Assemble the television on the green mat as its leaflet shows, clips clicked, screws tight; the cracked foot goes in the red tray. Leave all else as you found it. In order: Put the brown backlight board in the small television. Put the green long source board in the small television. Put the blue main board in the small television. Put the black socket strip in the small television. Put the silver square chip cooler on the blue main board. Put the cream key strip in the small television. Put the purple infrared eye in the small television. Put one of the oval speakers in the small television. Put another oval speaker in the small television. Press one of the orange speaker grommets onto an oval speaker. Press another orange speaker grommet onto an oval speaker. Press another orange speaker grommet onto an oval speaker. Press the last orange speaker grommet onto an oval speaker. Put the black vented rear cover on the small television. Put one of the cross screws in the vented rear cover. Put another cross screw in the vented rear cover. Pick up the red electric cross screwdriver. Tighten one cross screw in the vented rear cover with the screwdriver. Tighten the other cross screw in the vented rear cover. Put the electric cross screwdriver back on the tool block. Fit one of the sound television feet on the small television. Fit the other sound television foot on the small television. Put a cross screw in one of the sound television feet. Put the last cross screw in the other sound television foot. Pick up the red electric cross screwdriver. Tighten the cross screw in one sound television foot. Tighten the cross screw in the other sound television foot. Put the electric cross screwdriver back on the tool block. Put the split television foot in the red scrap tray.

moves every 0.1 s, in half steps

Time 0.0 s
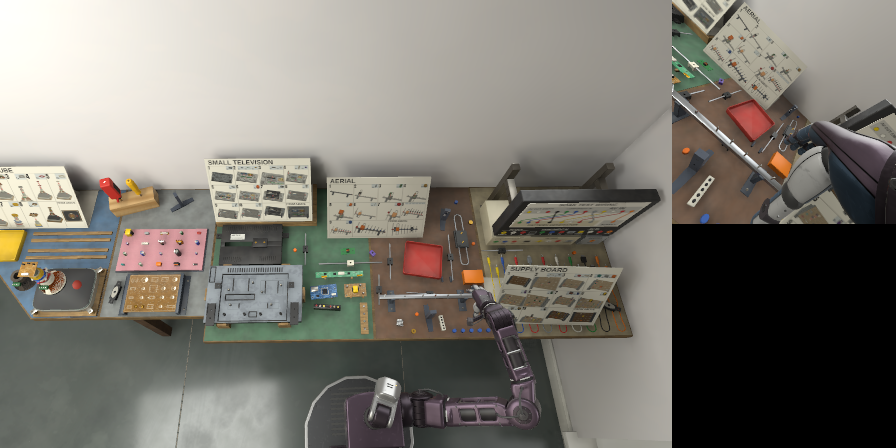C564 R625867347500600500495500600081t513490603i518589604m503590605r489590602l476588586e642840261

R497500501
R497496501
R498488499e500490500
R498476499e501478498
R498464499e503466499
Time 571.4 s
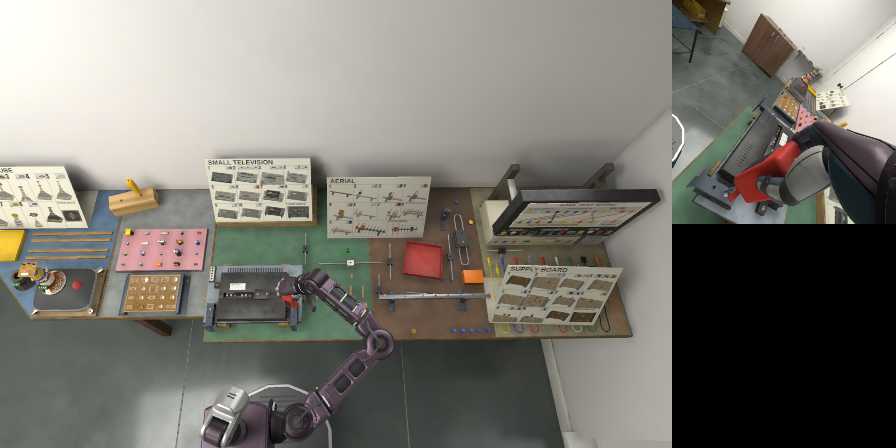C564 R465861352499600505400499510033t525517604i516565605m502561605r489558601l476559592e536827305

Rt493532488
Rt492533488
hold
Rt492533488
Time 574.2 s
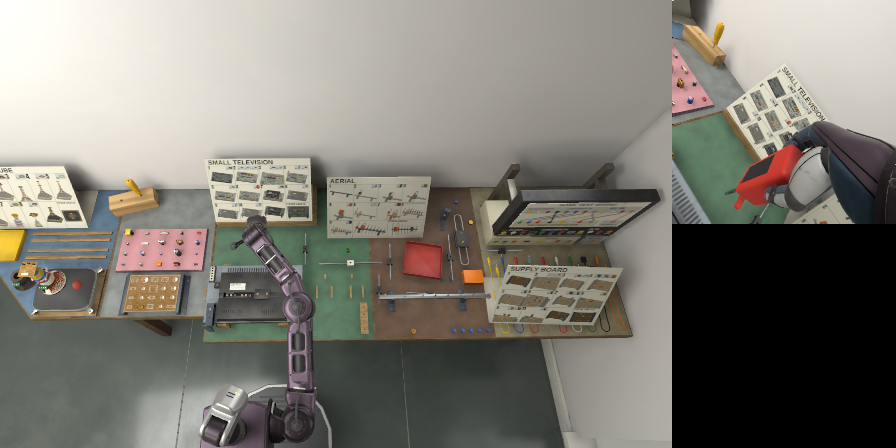C564 R434850407506600503474499597036t511514604i517562605m504563605r489564602l476559592e478814328

R497496501
hold
hold
hold
hold
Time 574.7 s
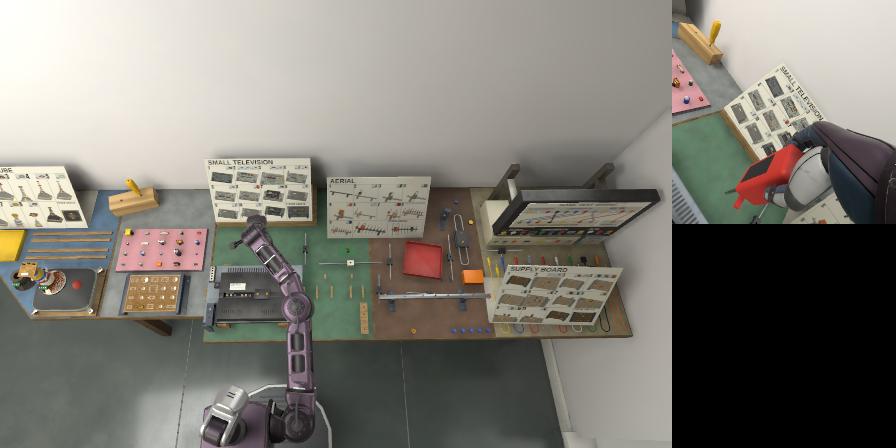C564 R434849407506600503475498597036t512514605i517562605m504563605r489564602l476559592e477814328

B503503501
B508508504
B515514507
B521519510
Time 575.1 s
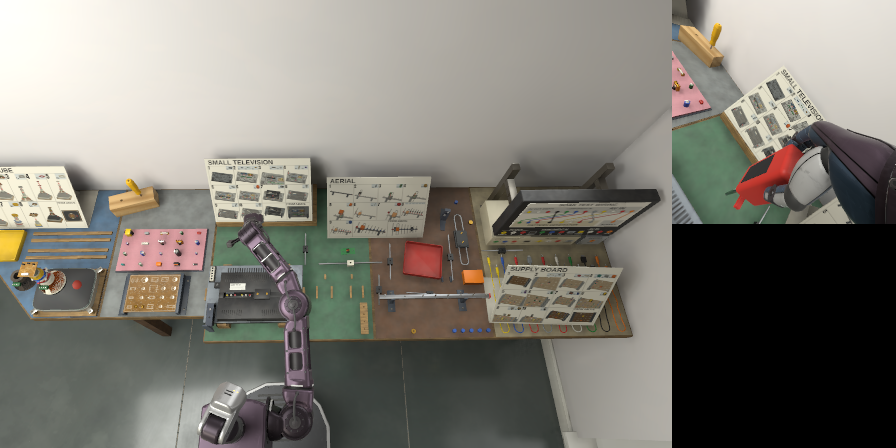C564 R430849409506600504474498596036t512514605i517562605m504563605r489564602l476559592e472814332

B526524512
B531530515
B536535517
B539538519
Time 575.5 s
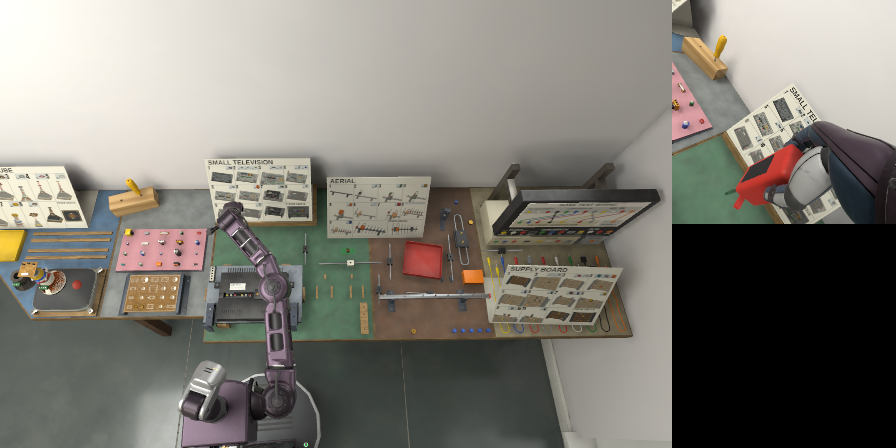C564 R409849421505600504470498595036t512514605i517562605m504563605r489564602l476559592e455814345

B543541521
B546545522
B549548523
Rt504536487m500489496 B551550525
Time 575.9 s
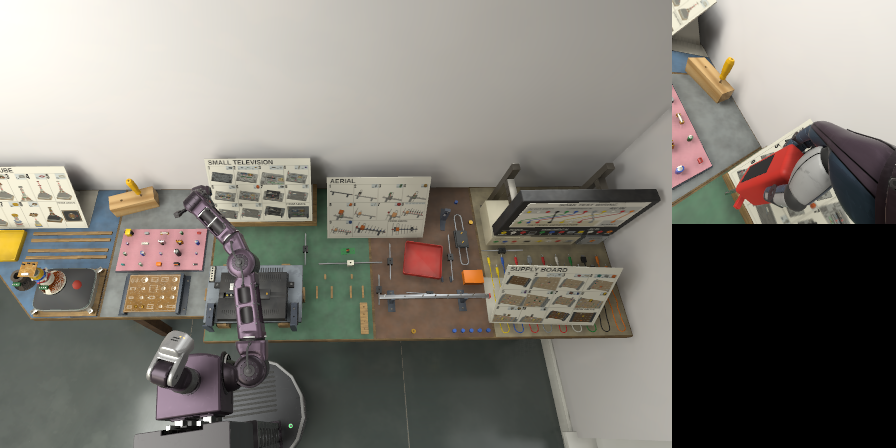C564 R378850438505600504464498593036t512514605i517562605m504563605r489564602l476559592e429814364

B552551526
B552551525
B552551525
B551550525
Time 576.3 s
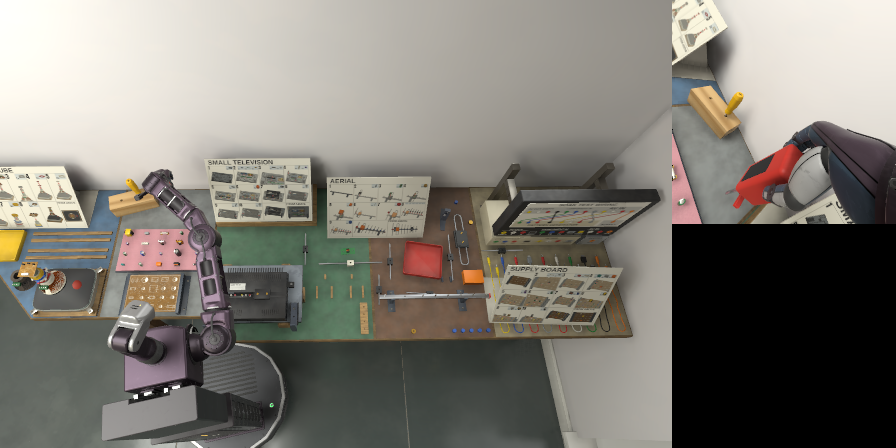C564 R340849454505600504457498590036t513514605i516562605m503563605r489563602l476559592e397814385

B549548524
B548546523
B544542521
B540539519
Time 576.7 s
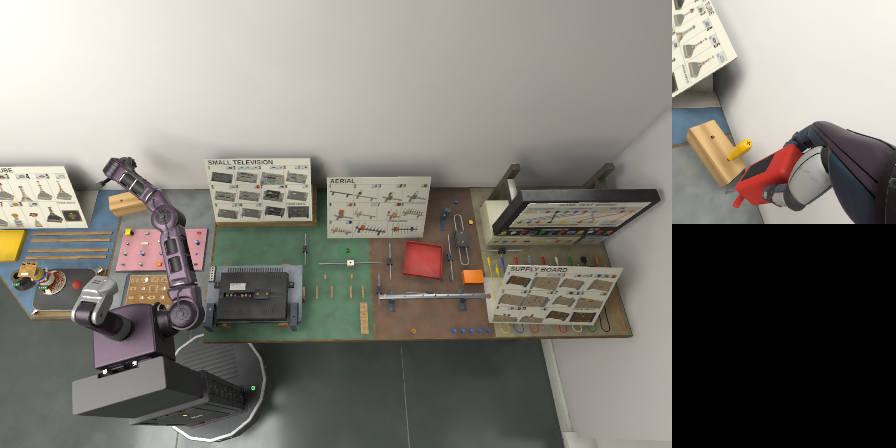C564 R304850466505600505451498587036t513514605i516562605m503563605r489563602l476559592e366814401

B536535517
B532531515
B527525513
B521520510
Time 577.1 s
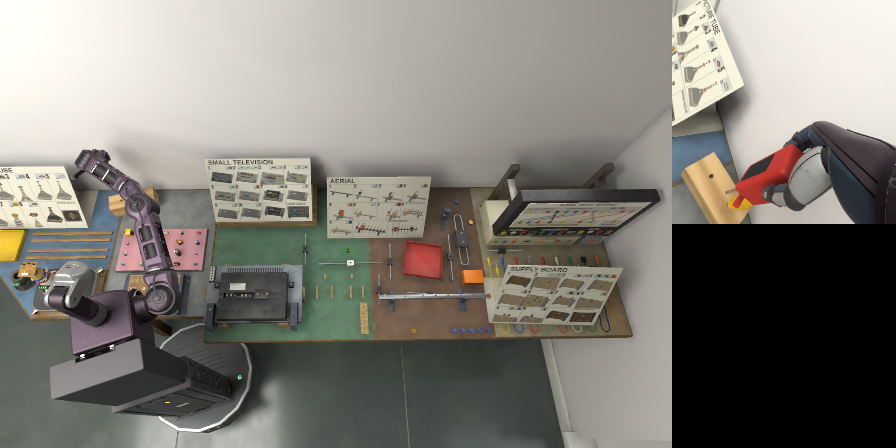C564 R279850473505600505447498585036t513514605i516562605m503563605r489563602l476559592e345814411

Rt501536487i501481495 B515514507
B509509505
hold
hold
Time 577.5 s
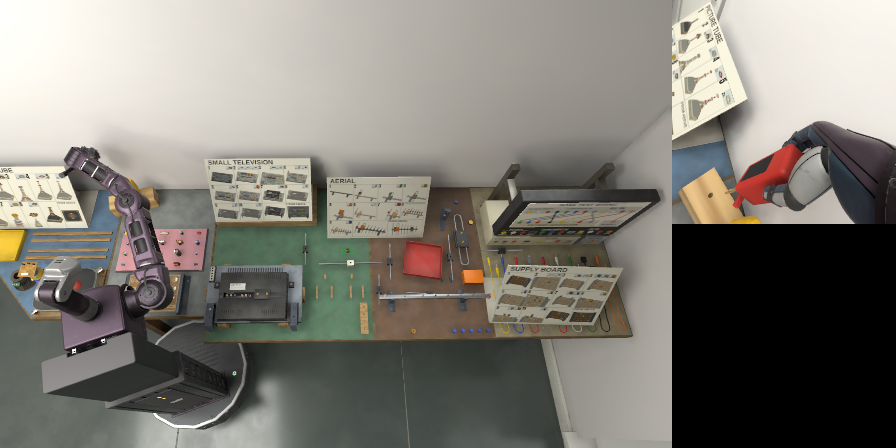C564 R271849474505600505445498584036t513514605i518562605m503563605r489563602l476559592e338814413

hold
hold
hold
hold
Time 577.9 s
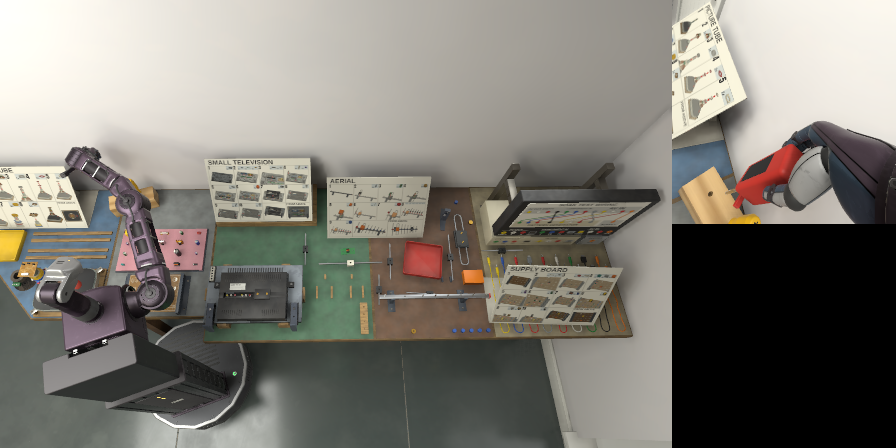C564 R272849475504600505445498584036t513514605i518562605m503563605r489563602l476559592e338814413

hold
hold
hold
hold
R497506494
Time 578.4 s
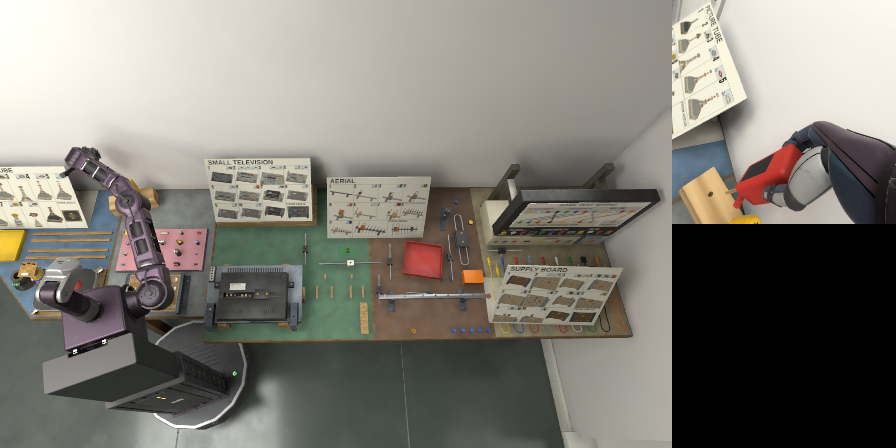C564 R272849474504600505445498584036t513514605i518562605m503563605r489563602l476559592e338814413

R494518490500498500500
R490538488
R490550488
R494548490
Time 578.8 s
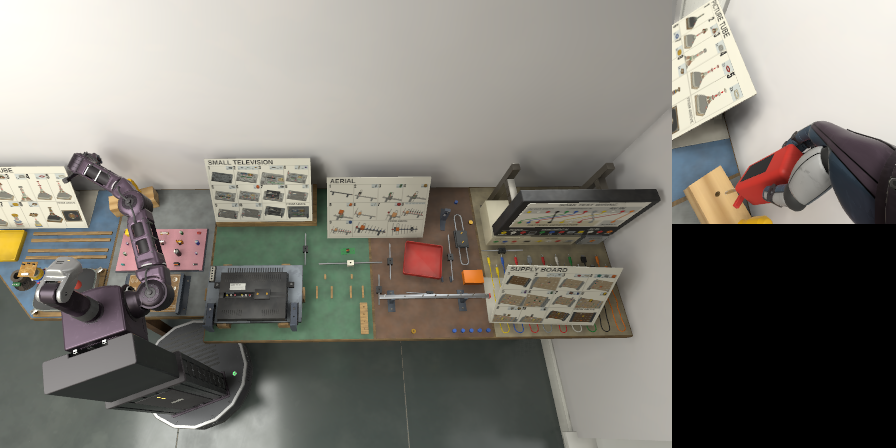C564 R270858473504600505445498583036t513514605i518562605m503563605r489563602l476559592e338817414

R498532495500498500500
R500516496
Rt500536487
hold
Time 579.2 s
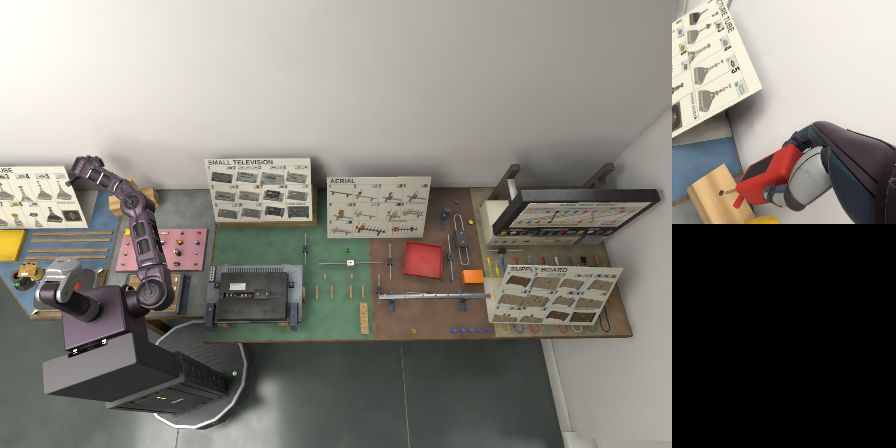C564 R270861473504600505444499583036t513514605i518562605m503563605r489563602l476559592e339820415

R499496497
hold
hold
hold
R497498496500506500500
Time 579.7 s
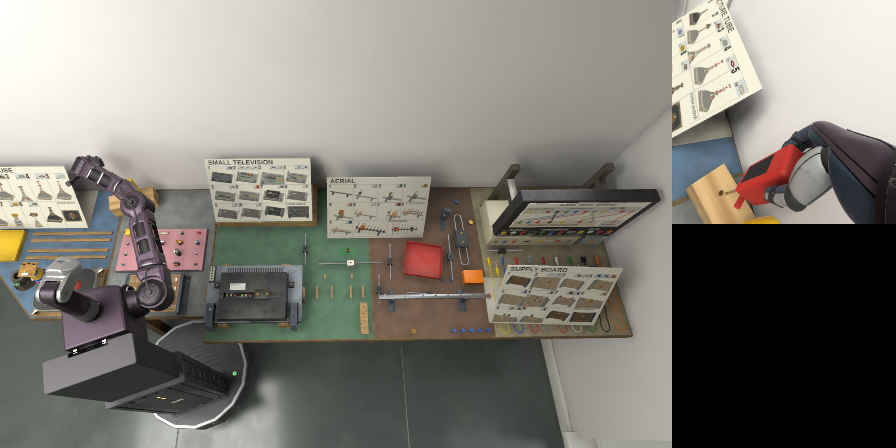C564 R270861473504600505444499583036t511514604i518562605m503563605r489564602l476559592e339820415

R497500496500512500500
R497502496500520500500
R496504498501526498500
R495504497501530498500
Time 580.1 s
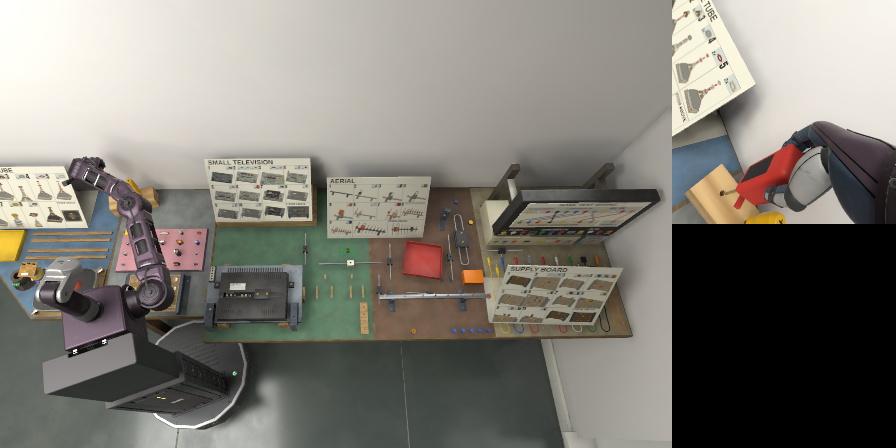C564 R270862473505600504456499590036t511514604i518562605m503563605r489564602l476559592e336820414

R493506496501530498500
R494504495500524500500
R497502496500518500500
Rt503536487i499482495
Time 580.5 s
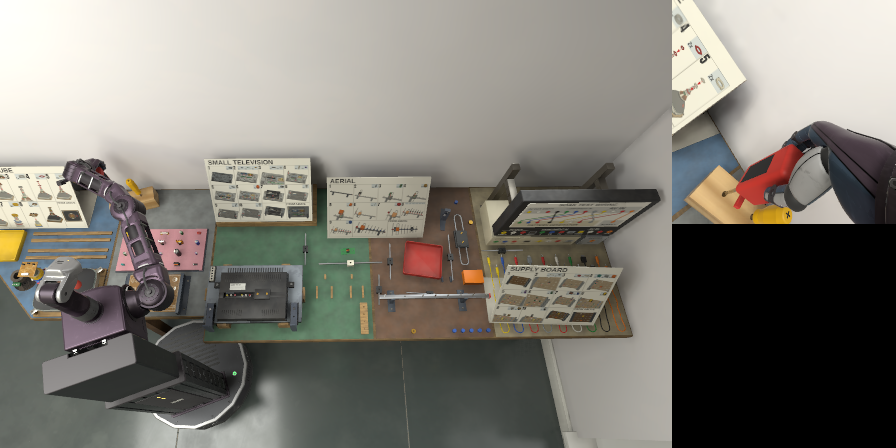C564 R269864473506600503470499596036t511514604i518562605m503563605r489564602l476559592e331820412

hold
hold
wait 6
R500498496
R500502496
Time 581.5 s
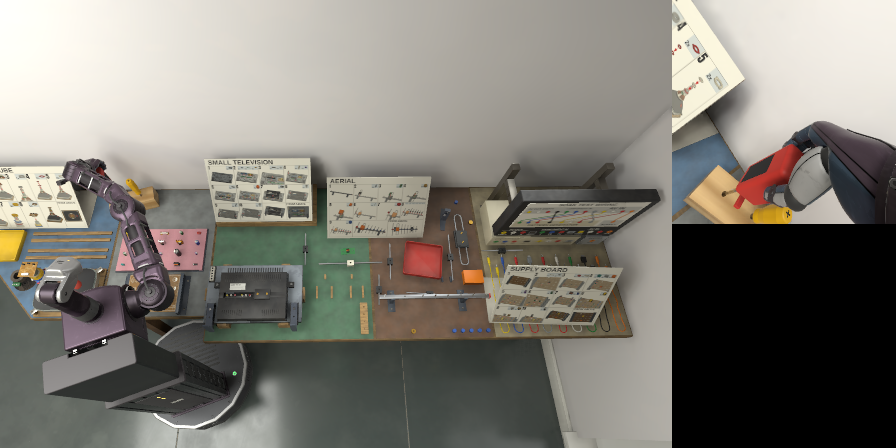C564 R269864473506600503471499596036t512514604i517562605m503563605r489564602l476559592e331820412

R500508496
R499510497
R499510497
R499508497
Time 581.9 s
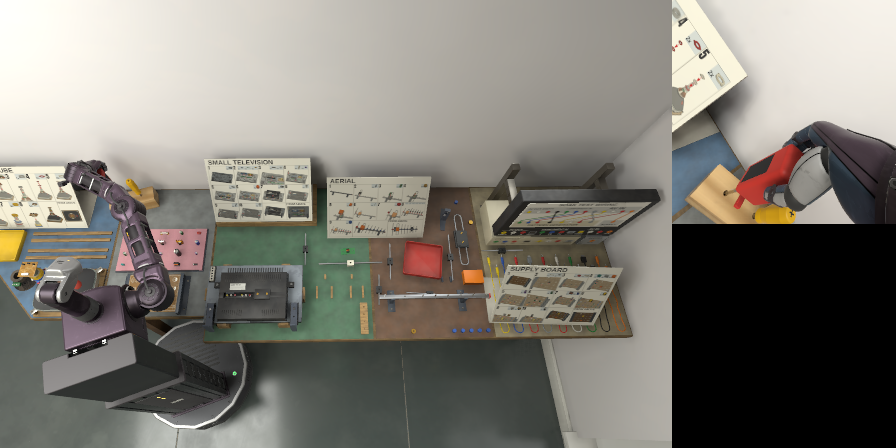C564 R269866473506600503471499596036t512514604i517562605m503563605r489564602l476559592e331822412

R500508496
R500508496
R500506496
R499502497
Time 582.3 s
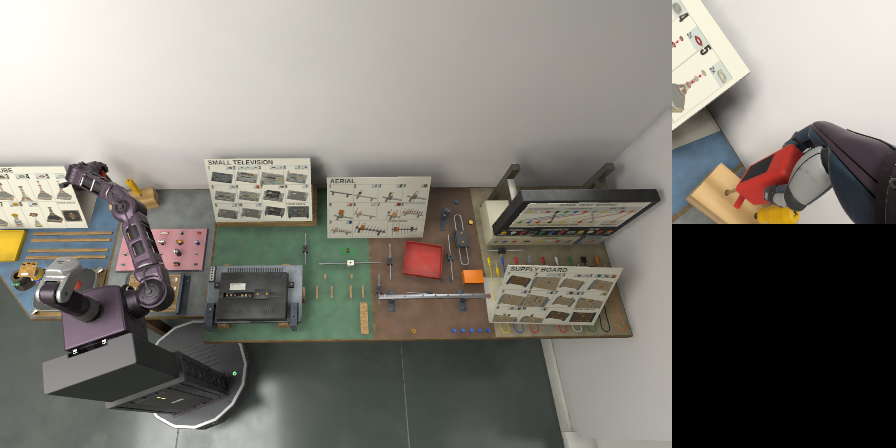C564 R269868473506600503471499596036t512514605i517562605m503563605r489564602l476559592e331823412

hold
hold
hold
R500506496
R500518496
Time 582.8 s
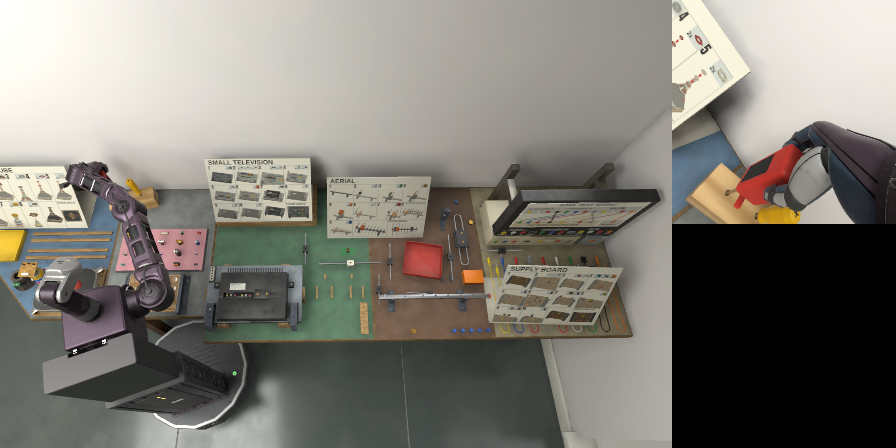C564 R269869473506600503471499596036t512514605i517562605m503563605r489564602l476559592e331823412

R499536497e498514499
R499548497e496522498
R499550497503498499500e498522499
R500544496
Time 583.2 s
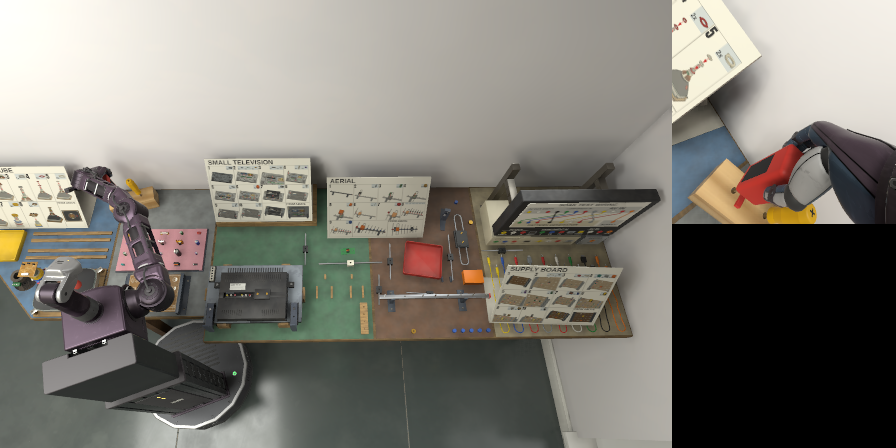C564 R269878473506600503470499595036t512514605i517562605m503563605r489564602l476559592e331827412

R501526498
R500516496
R499506497
hold
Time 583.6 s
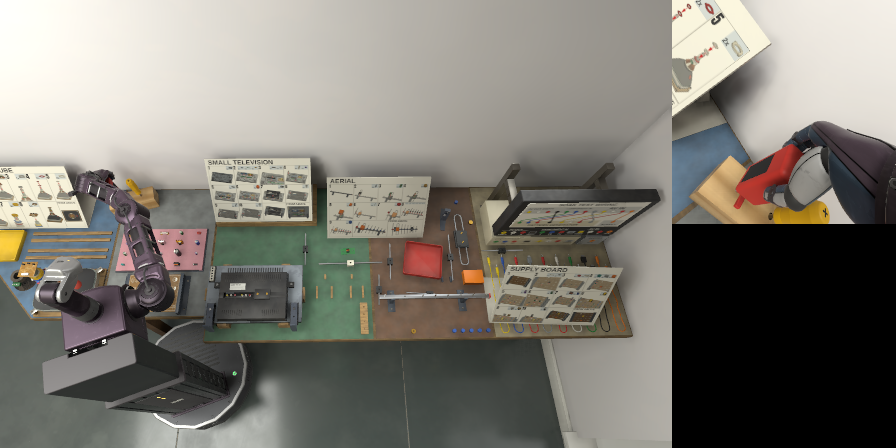C564 R269882473506600504470498595036t512514605i517562605m503563605r489564602l476559592e331830412

hold
R500496496
hold
hold
hold
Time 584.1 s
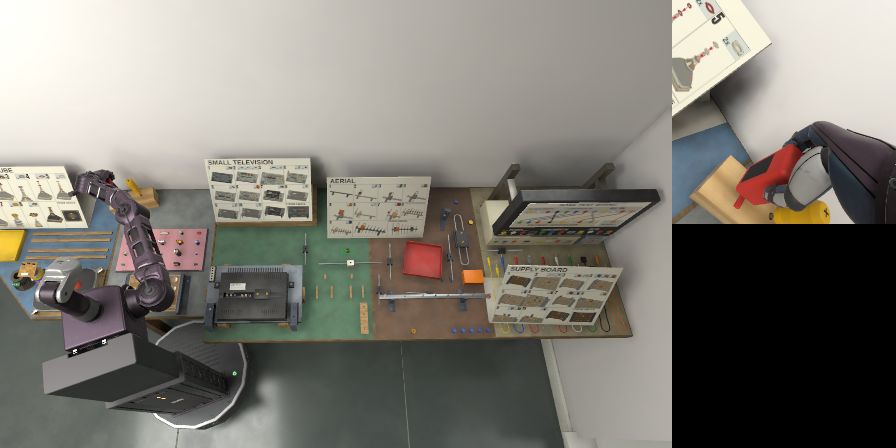C564 R269883473506600504470498595036t512514605i517562605m503563605r489564602l476559592e331830412

R499498497t501519496i500491498m500494499r500497500
Rt501500500i500499500m500499500r500499500
Rt500498500i500502500m500502500r500502500l500502500
Rt499496500i500504500m500504500r500505500l500505500
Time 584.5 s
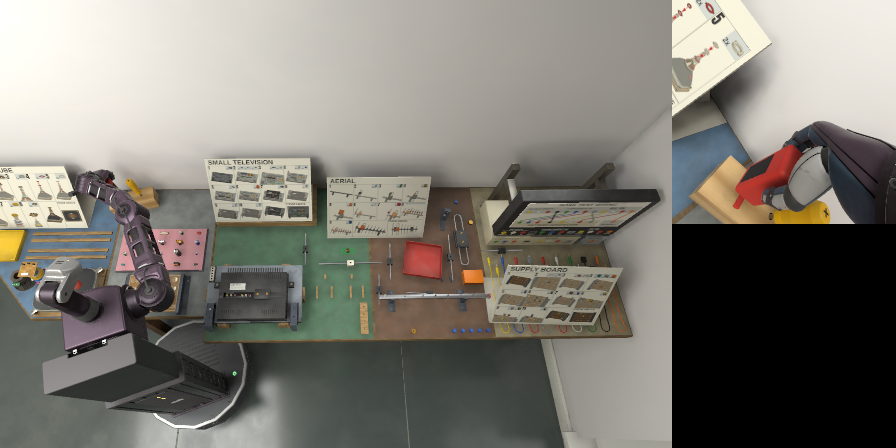C564 R269882473506600504470498595041t513511605i517564605m503565605r489565602l476560592e331830412

Rt499490499i500511500m500511500r500508500l500514500
Rt500487499i500515500m500514500r500513500l500517499
Rt501491500i500509500m500509500r500509500
Rt501497500m500503500l501506499
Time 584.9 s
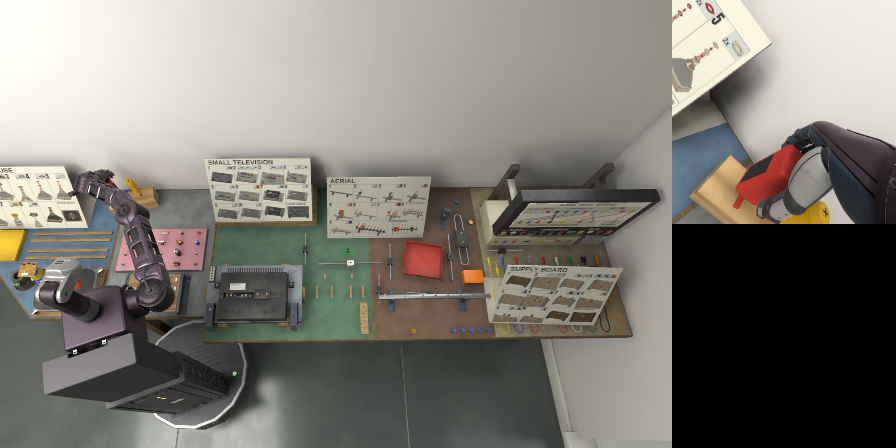C564 R269882473506600504470498595065t513500604i517577605m503577605r489577602l476578591e331830412

Rt500501500
Rt500502500
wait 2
R501494498
R501488498
R499472497
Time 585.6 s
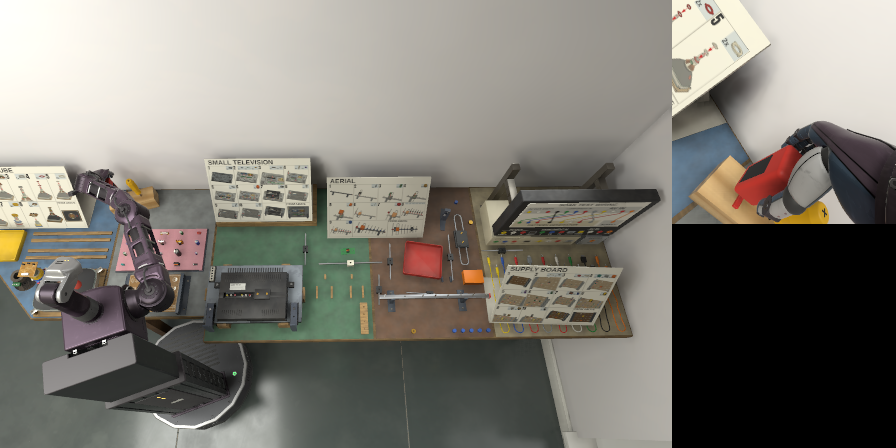C564 R269882473506600504470498595063t512501604i517577605m503577605r489577602l477578591e331829412

R499456497
R499444497498502499500
R499440497
R499448497
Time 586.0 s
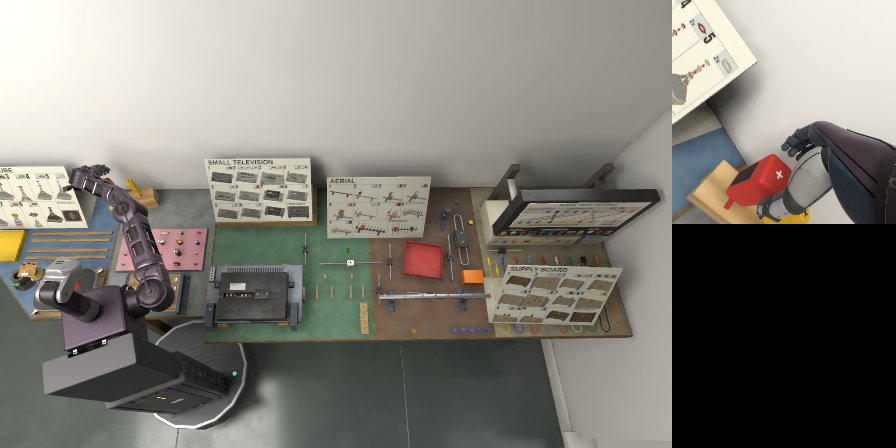C564 R269872473506600503471499596063t513501604i517577605m503577605r489577602l477578591e331825412

R499462497
R501478498
hold
R499496497
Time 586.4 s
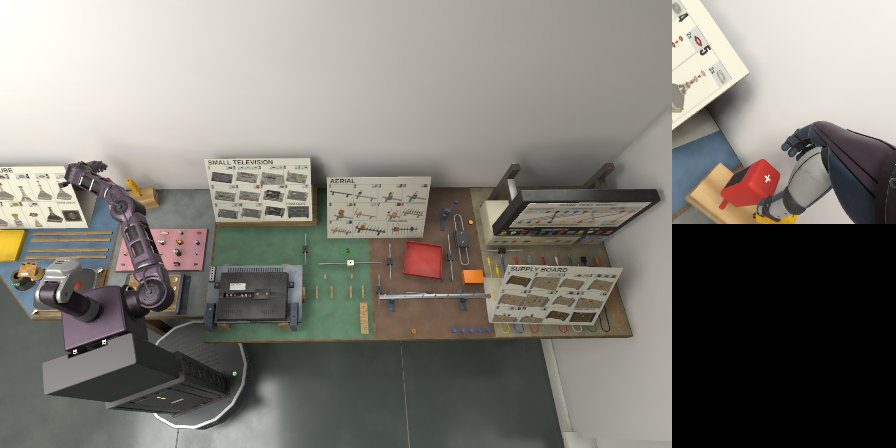C564 R269867473506600503471499596063t512501604i517577605m503577605r489577602l477578591e330822412

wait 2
Rm500499500
Rt500497500i499504500m500489497r501494499l500499500
Rt500493500i497508500m501471485r501473492l502484502
Rt500490500i496510499m502465469r502459472l505462492
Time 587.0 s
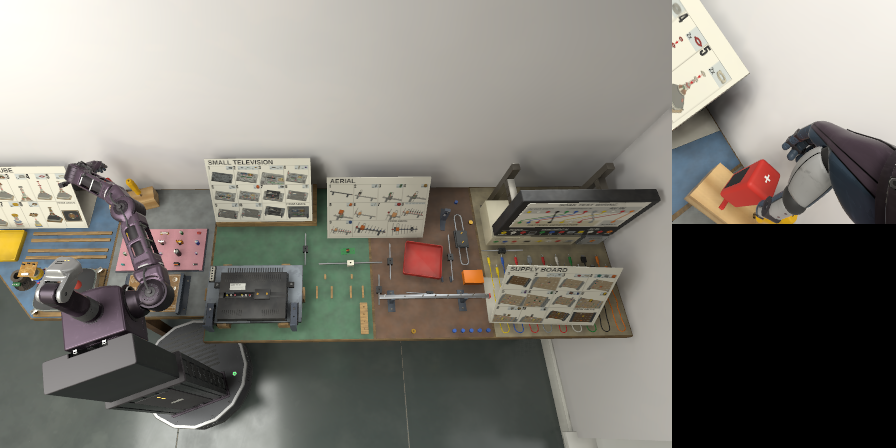C564 R269867473506600503471499596061t512498604i516581606m503563601r490568601l478573592e330822412

Rt500491499i497508498m502473462r502466458l506457470
Rl502474460
Rl501493470
Rm500499496l499501486
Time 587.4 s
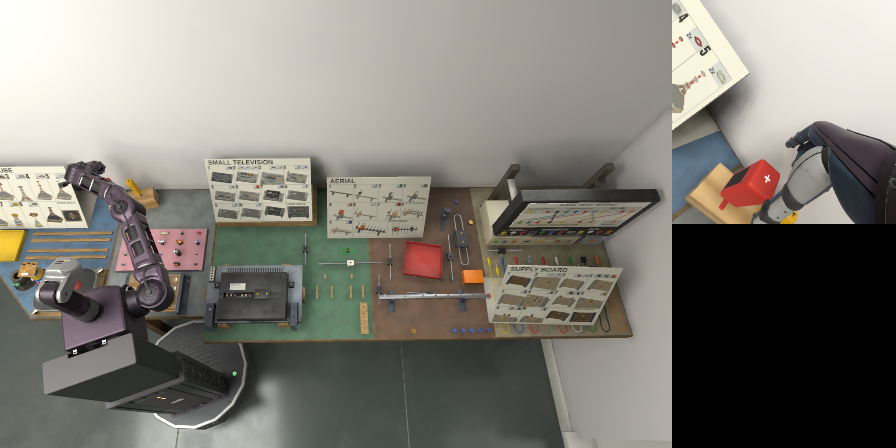C564 R269867473506600503471499596059t512490603i513586605m505537564r492534560l482532555e330822412

Rr500500496l501500496
R504494497t500511501i499488500m500500499l500500497
R508484497499500502500
R520478497t500514501i500489500
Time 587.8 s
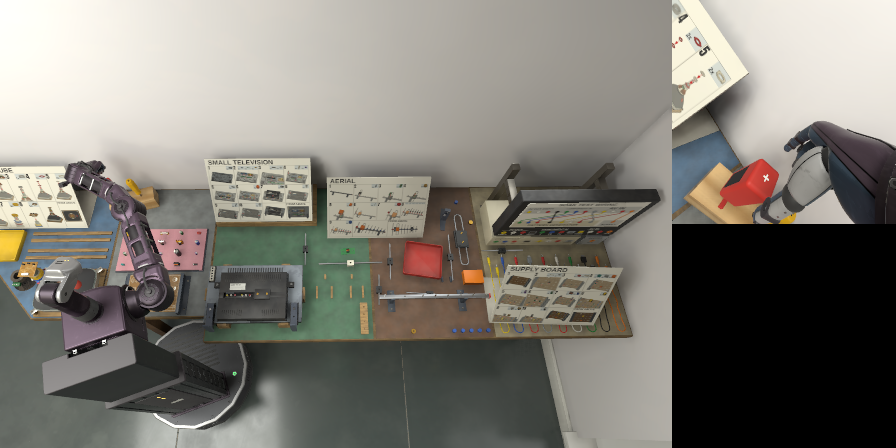C564 R270866473506600503471499596046t513498605i512576606m505536562r492534556l482532550e332821412

R535480493499502502500t500512500i500490500
R548486491t500512500i500487500e562474519
R554490492499504502500t500512500e567480519
R554494492i500495500e564484515
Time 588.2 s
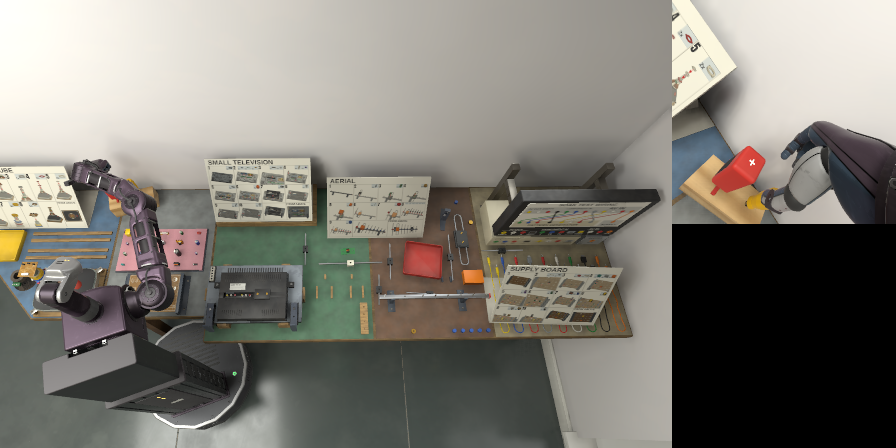C564 R278863472505600503472499596025t513512605i512563605m505536562r492534556l482532550e342817416

R554498492499504502500t500503500i500495500
R558498492t501513497i502484496m500500498r500500498l501501499
R568500490499504502500t501503499i501495499m500501500r500500499l501500500
R587498489499504502500t500499500i500505500m500500501r500500501
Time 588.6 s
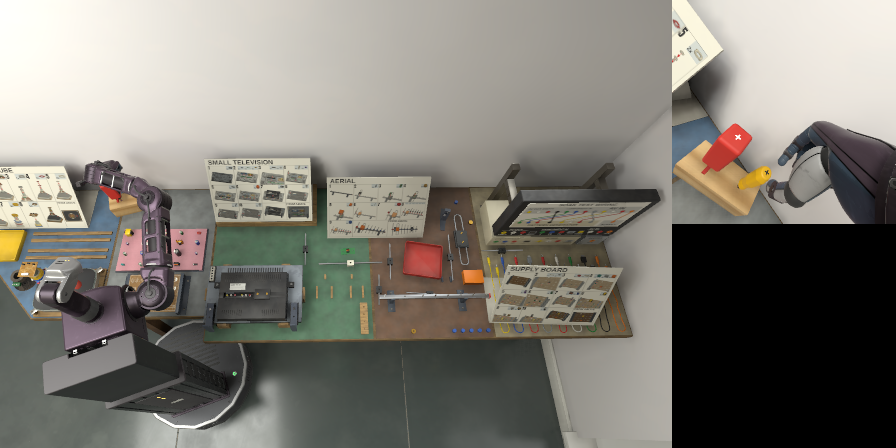C564 R289863470504600502474499597009t513522603i514552603m505536561r492534555l482533549e356816418

R608498487498506504500i499510502r500500501l500500501
R624498483496506503500e624492492
R628500483496506503500e625492481
R624500483496506503500
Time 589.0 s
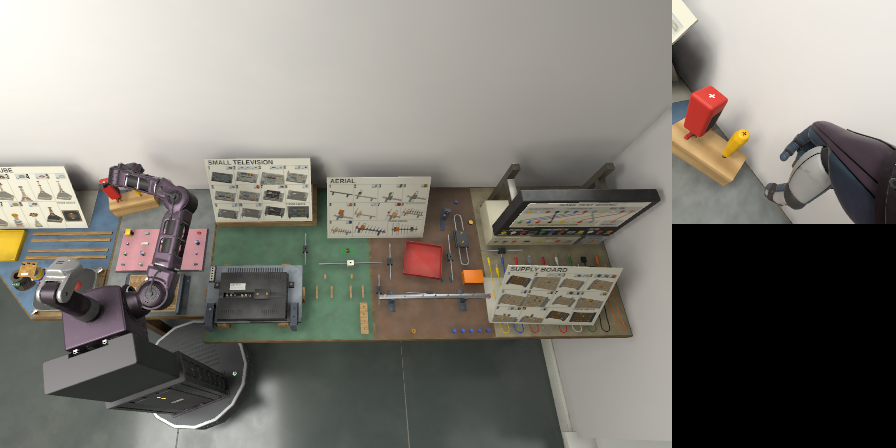C564 R312863468501600501478499598019t513517604i513562605m505536563r492534556l482533550e379814416

R609500485496506503500
R585500488499506502500
R558500492
R532500494498502499500
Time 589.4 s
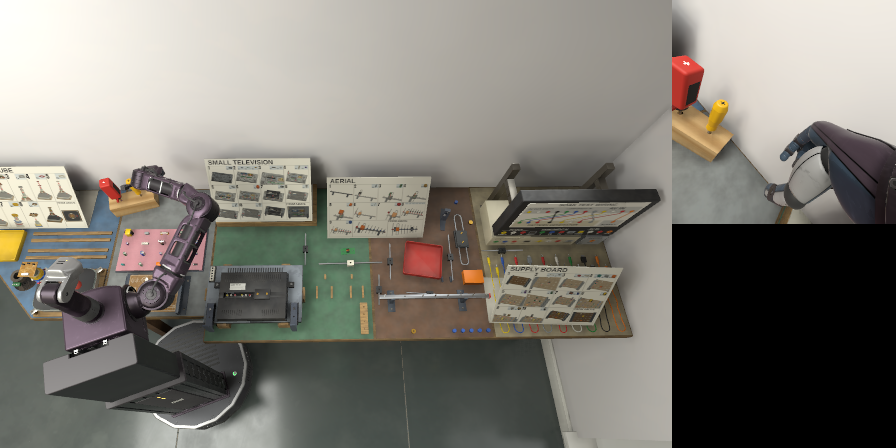C564 R328863466499600501481499598020t513517604i513562605m505536563r492534556l482533550e395816411

hold
hold
R499498497500500500500
R499498497
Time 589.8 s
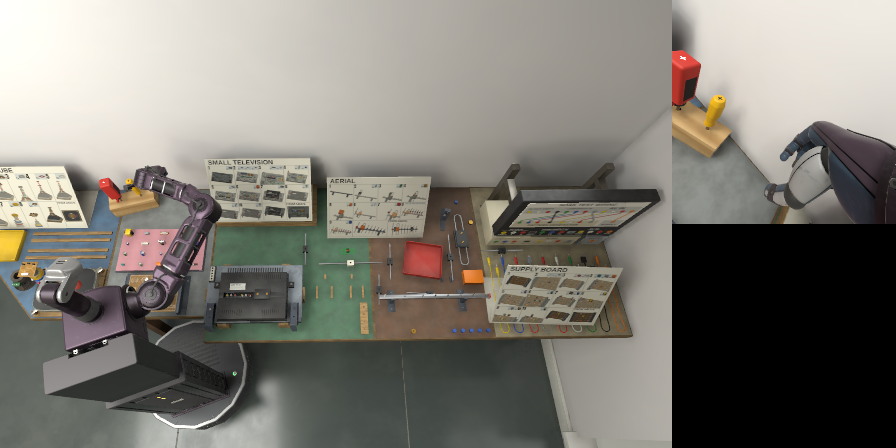C564 R331863465500600500482500598020t513517604i513562605m505536563r492534556l482533550e396816411

hold
B499498500
B498494499
B497489497
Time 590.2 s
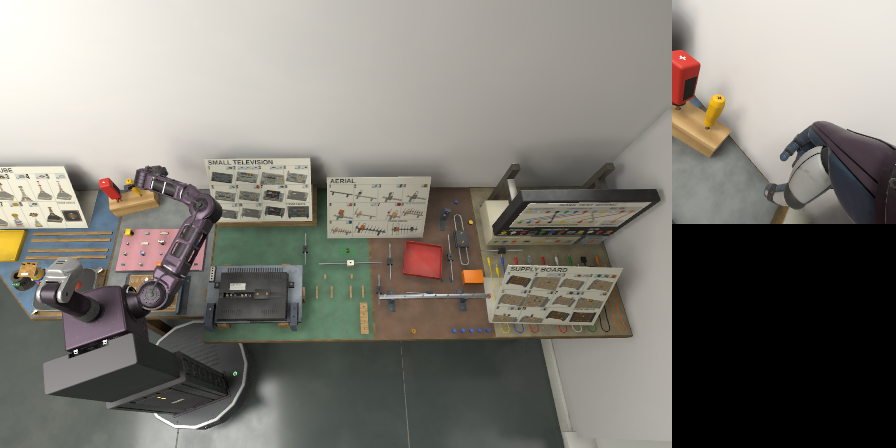C564 R332863465500600500482500598020t513517604i513562605m505536563r492534556l482533550e398816411

B495484496
B494479496
B493474495
B491470494
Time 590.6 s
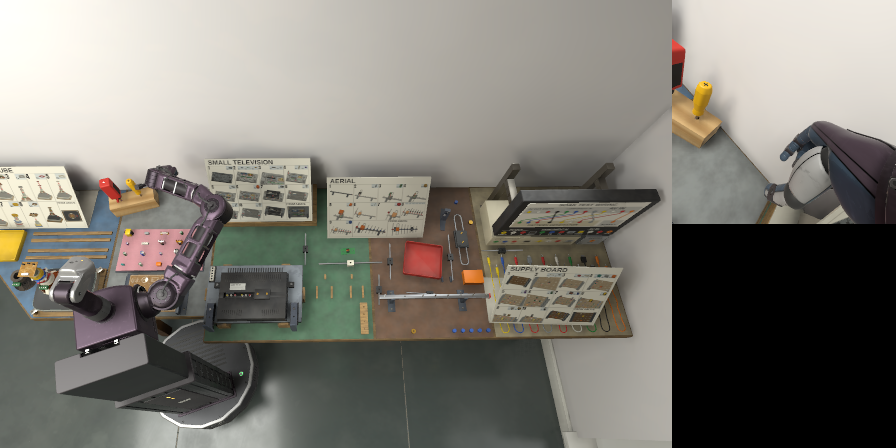C564 R343863466500600500483500599020t513517604i513562605m505536563r492534556l482533550e408816411

B489467493
B489463492
B488459491
B486455490
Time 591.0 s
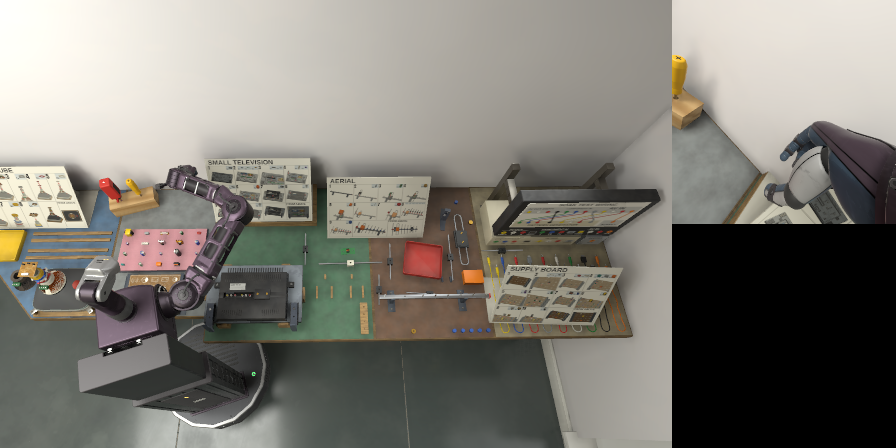C564 R363863467500600500485500599020t513517604i513562605m505536563r492534556l482533550e426816410

B485451489
B484449489
B483445488
B482442488
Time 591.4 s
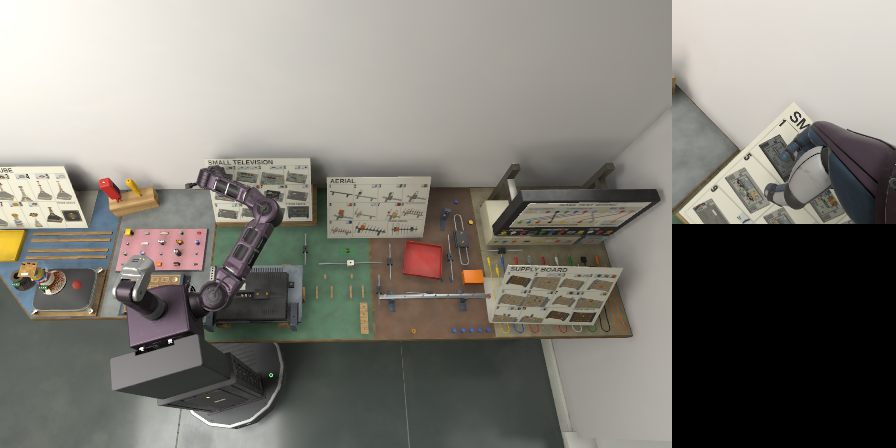C564 R391863466500600500489500599020t513517604i513562605m505536563r492534556l482533550e452816407

B482440487
B481439487
B480436486
B480435486
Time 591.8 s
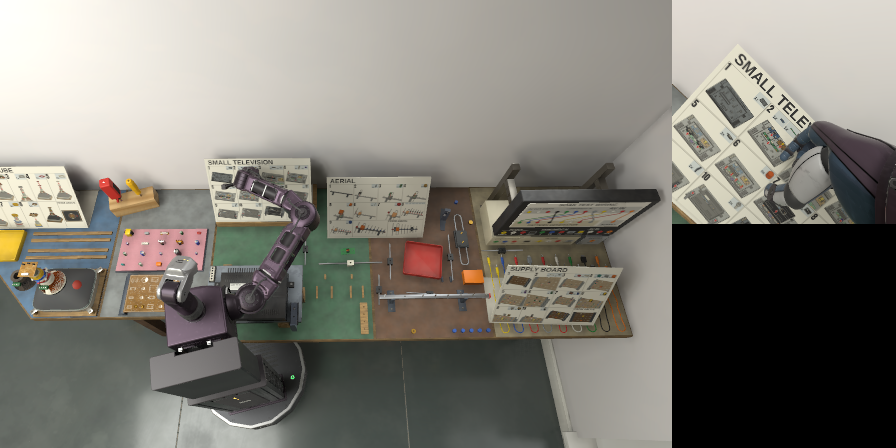C564 R420863466500600500492500600020t513517604i513562605m505536563r492534556l482533550e483816404

B480434486
B479433486
B479432485
B479433485
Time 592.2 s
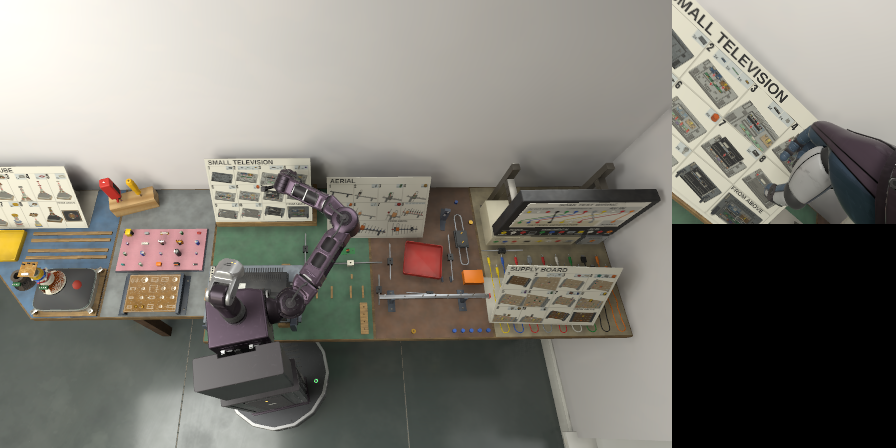C564 R461863463499600500497500600020t513517604i513562605m505536563r492534556l482533550e517816399

B479432485
B479432486
B479433486
B480435486
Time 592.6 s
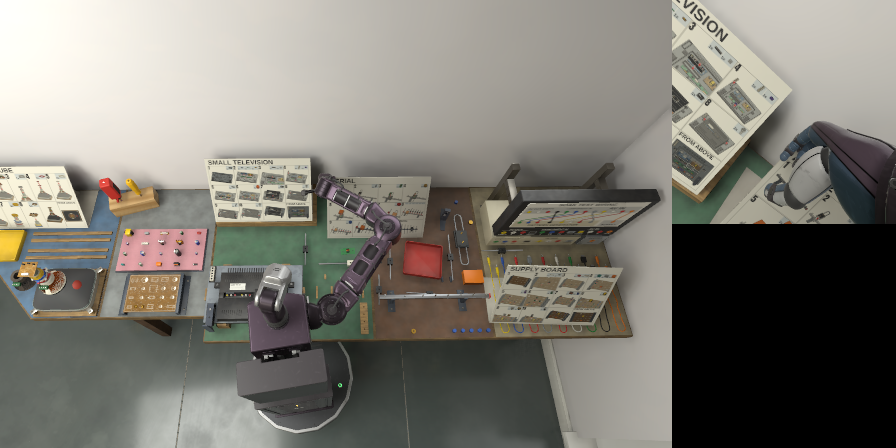C564 R497863458499600500501500600020t513517604i513562605m505536563r492534556l482533550e550816392

B481437486
B481438487
B481440487
B482441487
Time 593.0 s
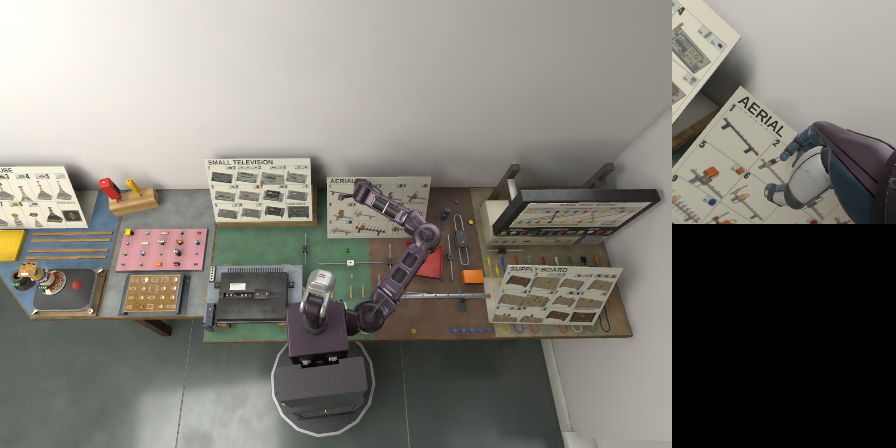C564 R530863453500600500505500600020t513517604i513562605m505536563r492534556l482533550e581816385

B483445488
B484447489
B485451490
B486454490
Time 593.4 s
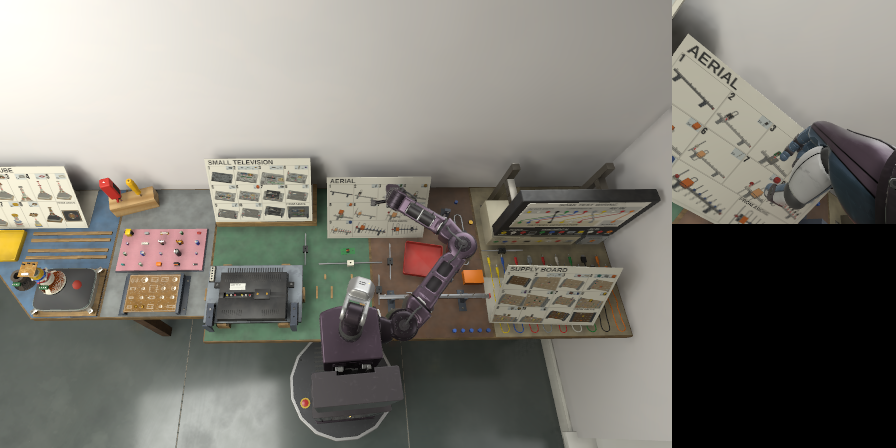C564 R559863447499600500508500600020t513517604i513562605m505536563r492534556l482533550e607816377

B487457491
B488461491
B489466492
B491470494
